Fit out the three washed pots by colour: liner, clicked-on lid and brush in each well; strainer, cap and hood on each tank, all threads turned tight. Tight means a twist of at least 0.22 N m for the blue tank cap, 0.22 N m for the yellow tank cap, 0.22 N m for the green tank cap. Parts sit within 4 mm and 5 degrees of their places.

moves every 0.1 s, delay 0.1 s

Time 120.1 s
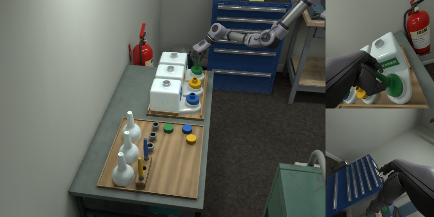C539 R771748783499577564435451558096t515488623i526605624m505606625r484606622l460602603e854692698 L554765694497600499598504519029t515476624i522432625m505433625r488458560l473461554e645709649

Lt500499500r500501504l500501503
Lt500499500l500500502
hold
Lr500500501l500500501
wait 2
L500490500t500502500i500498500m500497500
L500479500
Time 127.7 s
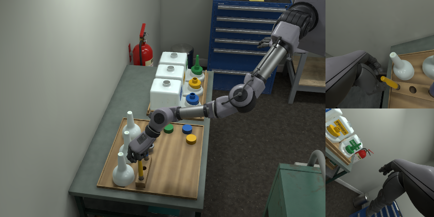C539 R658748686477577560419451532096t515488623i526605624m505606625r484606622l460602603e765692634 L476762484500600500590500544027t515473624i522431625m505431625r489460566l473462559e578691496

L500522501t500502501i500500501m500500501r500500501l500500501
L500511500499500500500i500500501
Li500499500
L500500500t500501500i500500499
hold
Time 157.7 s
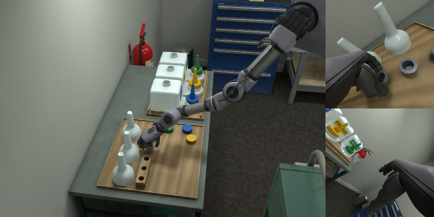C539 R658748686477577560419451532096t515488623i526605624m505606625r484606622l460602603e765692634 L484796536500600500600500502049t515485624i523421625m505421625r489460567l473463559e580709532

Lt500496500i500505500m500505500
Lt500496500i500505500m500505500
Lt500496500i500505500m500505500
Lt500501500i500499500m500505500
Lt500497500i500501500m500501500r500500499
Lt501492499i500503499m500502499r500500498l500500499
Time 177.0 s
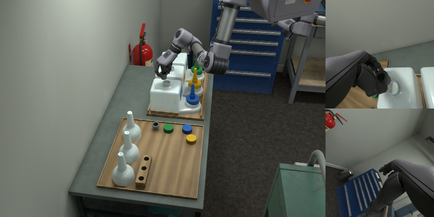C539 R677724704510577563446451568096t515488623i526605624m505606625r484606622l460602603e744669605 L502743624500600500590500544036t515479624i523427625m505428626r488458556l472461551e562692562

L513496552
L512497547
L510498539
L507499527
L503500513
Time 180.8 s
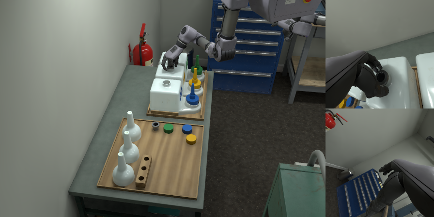C539 R677724704510577563446451568096t515488623i526605624m505606625r484606622l460602603e744669606 L512758661501600500590499544052t515487624i524420625m505419626r489459564l473462558e576700602

hold
L500489500t500502500i500497500m500498500
L500478499
L498471490t500502500i500498500
L495471478500501500500
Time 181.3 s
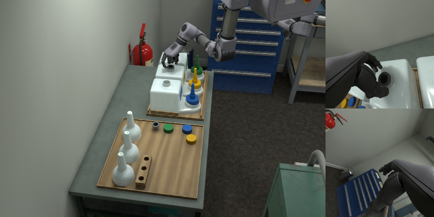C539 R677724704510577563446451568096t515488623i526605624m505606625r484606622l460602603e744669606 L512752661501600500590499544056t515488624i524417625m505418626r489460566l473463559e576700602

L491476461
L488483451500501500500
L487491445500501500500
L486496443500502500500
L486502443
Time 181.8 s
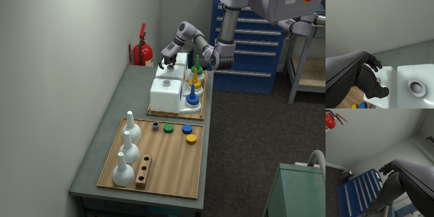C539 R677724704509577563446451568096t515488623i526605624m505606625r484606622l460602603e744668606 L507743639501600501590499543056t515489624i524417625m505418626r489460566l473463559e570699581

L486508443499502500500
L487514446
L487519446500501500500
L487524450500501500500
L487530451500502500500
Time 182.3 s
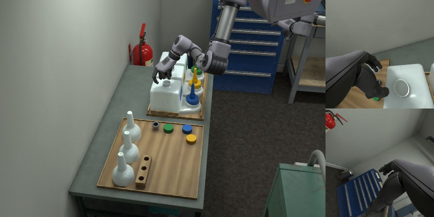C539 R677724704509577563446451568096t515488623i526605624m505606625r484606622l460602603e744668606 L500749610501600500592499540056t515489624i524417625m505418626r489460566l473463559e557685549

L488535454
L489537459500501501500
L489541462500501501500
L490544463500502500500
L490545466
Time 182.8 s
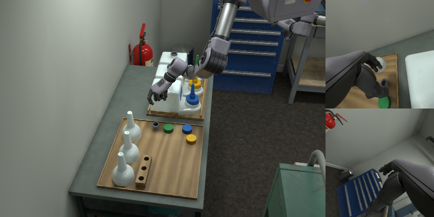C539 R677724704510577563446451568096t515488623i526605624m505606625r484606622l460602603e744669606 L494768588500600500593500538056t515489624i524417625m505418626r489460566l473463559e554676539

L491542470
L494534478
L496525484500501501500
L498512493
L500504496500500500500
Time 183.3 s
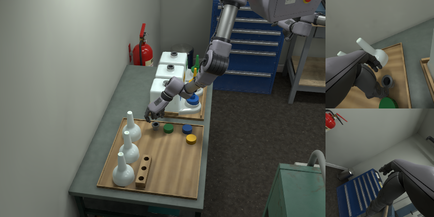C539 R677724704510577563446451568096t515488623i526605624m505606625r484606622l460602603e744669606 L490786576500600500593500536056t515489624i524417625m505418626r489460566l473463559e557681544

L499500500
hold
hold
L500510500t500498500i500502500m500502500
L500520501t500496500
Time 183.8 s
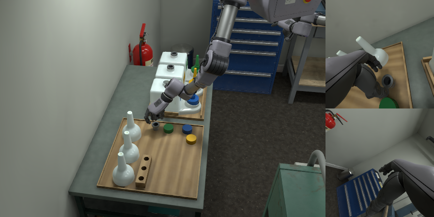C539 R677724704510577563446451568096t515488623i526605624m505606625r484606622l460602603e744669606 L490786576500600500593500536056t515489624i524417625m505418626r489460566l473463559e557682545

L501524501t501492500i500504500m500504499r500500498l500500498
L501519500t500499500i500501500m500501500r500501500l500499500
L500512499t500502500r500500501
Lm500499500r500500501l500500501
hold
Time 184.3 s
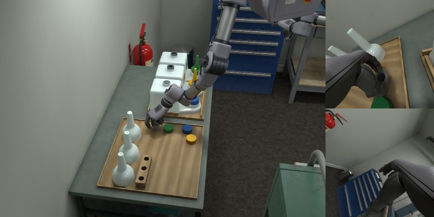C539 R677724704510577563446451568096t515488623i526605624m505606625r484606622l460602603e744669606 L490795576500600500593500536051t515486624i523420625m505420626r489460566l473462559e558687553

hold
Lt500496500i500503500m500504500
Lt500495500i500505500m500505500
Lt500495500m500505500
Lt500496500i500505500m500505500
Lt500496500i500505500m500505500
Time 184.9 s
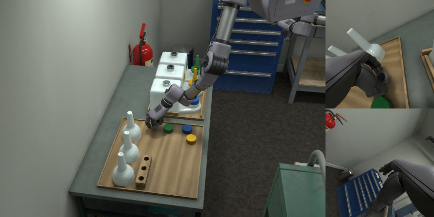C539 R677724704510577563446451568096t515488623i526605624m505606625r484606622l460602603e744669606 L490795576500600500593500536043t515483624i523424625m505424625r489460566l473462559e559687553

Lt500496500i500505500m500505500
Lt500500499i500501500m500501500
Lt500495499i500501499m500501499r500500499
Lt501490498i500503499m500503499r500500497l500500498
Lt501488498i500505499m500505498
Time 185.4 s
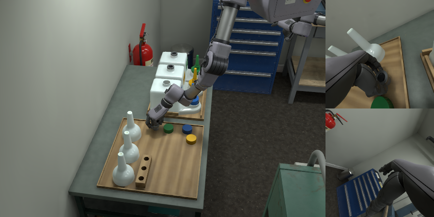C539 R677724704510577563446451568096t515488623i526605624m505606625r484606622l460602603e744669606 L490795576500600500593500536039t515481624i523427625m505428625r489460566l473462559e559687553

L500495500r500500497l500500497
L500487501t501492499m500505499r500500497
L501475503t500493499m500503499l500500498
L503464508r500500497l500500498
L505456514l500500498
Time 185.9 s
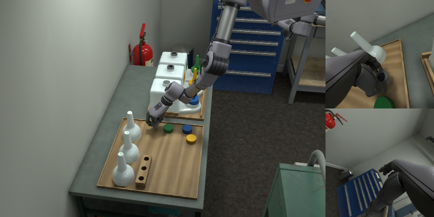C539 R677724704510577563446451568096t515488623i526605624m505606625r484606622l460602603e744669606 L490790576500600500593500536037t515480624i523427625m505428625r489460561l473462556e558684548

L507453519t501491499m500504499r500499497l500499498
L508454522t501490498i500505499m500505499l500499498
L508454524t501489498i500506499r500499498l500499498
L509455527r500499498l500499498
L510458530
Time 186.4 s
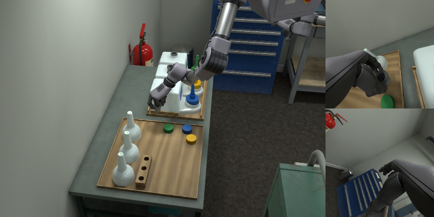C539 R677724704509577563446451568096t515488623i526605624m505606625r484606622l460602603e744669606 L494767586500600500593500536036t515479624i523427625m505428625r488459557l473461553e554673536

L511461534r500499499l500499499
L511466537
L511469539
L511472539
L510478534
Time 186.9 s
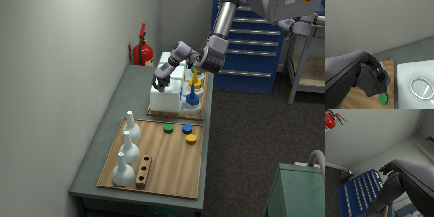C539 R677724704510577563446451568096t515488623i526605624m505606625r484606622l460602603e744669606 L499748603500600500593500536036t515479624i523427625m505428625r488458556l472460551e552675539

L508484526
L505491515
L501496506t501493499i500504499m500503499r500499500
hold
hold
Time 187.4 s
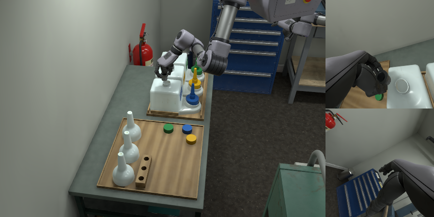C539 R677724704510577563446451568096t515488623i526605624m505606625r484606622l460602603e744669606 L503740614500600500593500536036t515479624i523427625m505428625r488457556l472460551e556683547

Li500504500
L502502505
L505504514
L508509521
L507515520
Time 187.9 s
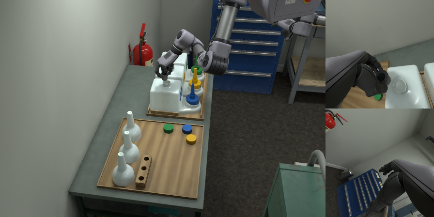C539 R677724703510577563446451568096t515488623i526605624m505606625r484606622l460602603e744669606 L503741617500600500593500536037t515479624i523427625m505428625r488457556l472460551e559686550

L505518514500500499500
L503516507
L501513501
L500512499
L500513500
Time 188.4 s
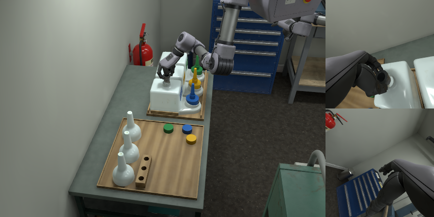C539 R677724704510577563446451568096t515488623i526605624m505606625r484606622l460602603e744669606 L506749623501600500593499536037t515479624i523427625m505428625r488457556l472460551e566692559

L500516500
L500517500
L500515500
L500509500
L500505500
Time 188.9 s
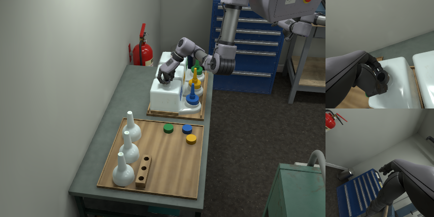C539 R677724704510577563446451568096t515488623i526605624m505606625r484606622l460602603e744669606 L506756623501600500593499536037t515479624i523427625m505428625r488457556l472460551e568693561

hold
hold
hold
Lt500497500i500502500m500502500
Lt500501500i500501500m500501500
Li500499500m500499500
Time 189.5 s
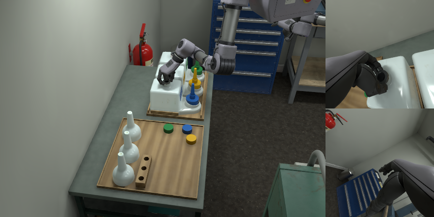C539 R677724704510577563446451568096t515488623i526605624m505606625r484606622l460602603e744669606 L506757623501600500593499536037t515480624i523427625m505428625r488457556l472460551e568693561

hold
Lt500501500i500498500m500498500
Lm500498500
Lt500505500i500495500m500495500
Li501494500m500494500r500502504l500501504
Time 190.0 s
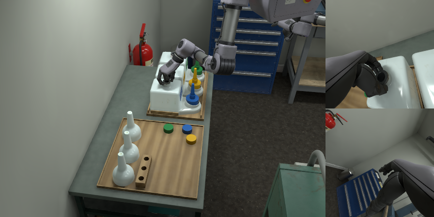C539 R677724704510577563446451568096t515488623i526605624m505606625r484606622l460602603e744669606 L506757623501600500593499536042t515482624i523425626m505426625r488457556l472460551e568693561

Lt500504500r500501505l501502505
Li500498500r500501505l501502506
Lm500499500r500501505l500501504
Lr500501505l500500503
Lr500501504
